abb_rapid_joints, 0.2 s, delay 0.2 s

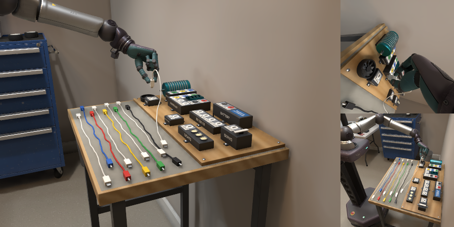R joints -68 85 -67 70 20 42 22, 634 207 919, 0 -67 -74, 100 0 0, 3, tips 17 33 125, 16 56 126, 7 45 62, -10 43 56, -22 42 51. Torso joints 751. Base. Camera 265 -842 1190, 36 87 -34, 92 -39 -2
MoveAbsJ [-68.3,84.8,-67.5,70.0,19.9,41.5,21.7], vmax, fine, tool0;
g_MoveTo 2.9;
Set_thumb [16.8,32.7,125.1];
Set_index [16.5,56.5,126.0];
Set_middle [6.6,44.9,62.4];
Set_ring [-10.2,43.3,55.9];
Set_little [-21.9,41.6,50.7];
Set_torso [751.1];
Set_base [0.0,0.0,0.0];

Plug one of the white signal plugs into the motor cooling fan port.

MoveAbsJ [-67.5,89.8,-68.0,67.3,18.3,42.7,24.0], vmax, fine, tool0;
g_MoveTo 0.0;
Set_thumb [17.7,45.5,121.8];
Set_index [17.9,44.3,122.1];
Set_middle [6.5,44.9,63.2];
Set_ring [-10.6,43.8,55.2];
Set_little [-21.5,41.6,50.7];
